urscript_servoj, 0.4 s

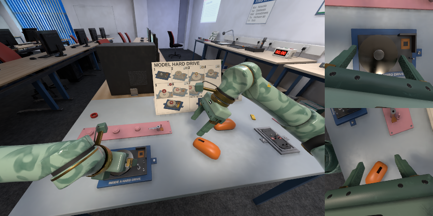R joints 70 59 -36 121 -124 117 -61, 477 -232 118, 10 40 -91, 97 -23 0, 75. L joints 101 35 -93 136 -154 102 50, 451 78 40, 41 -15 -90, -35 -94 0, 105. Torso joints 184. Base. Camera 223 -22 429, 77 -20 -61, -26 -97 0
servoj([1.2232, 1.0285, -0.6259, 2.1064, -2.1672, 2.0376, -1.0668]) # right
rq_move(81) # right
servoj([1.7710, 0.6183, -1.6203, 2.3676, -2.6827, 1.7767, 0.8647]) # left
rq_move(12) # left
set_torso([0.184])
set_base([0.000, 0.000, 0.0000])

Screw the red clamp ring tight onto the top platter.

servoj([1.7856, 0.6185, -1.6053, 2.3691, -2.6619, 1.7860, 0.8572]) # left
